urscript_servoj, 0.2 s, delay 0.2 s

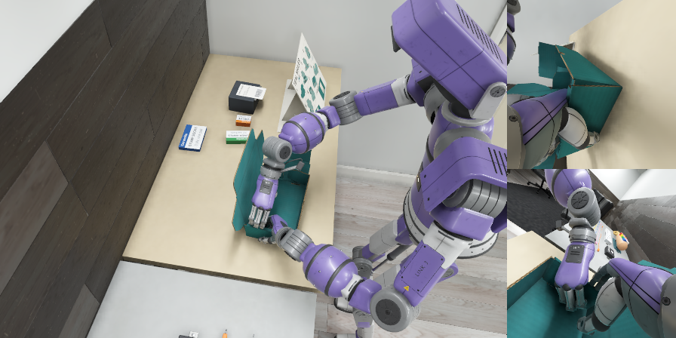R joints 56 21 -62 81 69 -54 -41, 457 43 90, 10 5 -99, 12 99 6, 62, tips 15 8 124, 21 86 125, 4 84 125, -12 86 122. L joints 26 33 -44 92 57 -33 -86, 453 76 20, 66 -3 -75, 8 100 3, 9, tips 15 -36 124, 20 -59 124, 4 -60 125, -12 -58 122. Torso joints 525. Base. Camera 389 756 1147, 9 -65 -76, -99 -16 1
servoj([0.9763, 0.3616, -1.0903, 1.4209, 1.2026, -0.9510, -0.7177]) # right
rq_move(90) # right
set_thumb([0.015, 0.008, 0.124]) # right
set_index([0.021, 0.086, 0.125]) # right
set_middle([0.004, 0.084, 0.125]) # right
set_ring([-0.012, 0.086, 0.122]) # right
servoj([0.4620, 0.5698, -0.7610, 1.6083, 0.9936, -0.5832, -1.4941]) # left
rq_move(231) # left
set_thumb([0.015, -0.036, 0.124]) # left
set_index([0.020, -0.059, 0.124]) # left
set_middle([0.004, -0.060, 0.125]) # left
set_ring([-0.012, -0.058, 0.122]) # left
set_torso([0.525])
set_base([0.000, 0.000, 0.0000])

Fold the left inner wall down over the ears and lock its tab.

servoj([0.9740, 0.3686, -1.0893, 1.4116, 1.2096, -0.9540, -0.7327]) # right
rq_move(88) # right
set_index([0.021, 0.085, 0.125]) # right
set_middle([0.004, 0.086, 0.126]) # right
servoj([0.4525, 0.5415, -0.7625, 1.6152, 0.8512, -0.6157, -1.4478]) # left
rq_move(227) # left
set_thumb([0.015, -0.037, 0.124]) # left
set_index([0.021, -0.065, 0.126]) # left
set_torso([0.524])
set_base([0.000, 0.000, 0.0003])
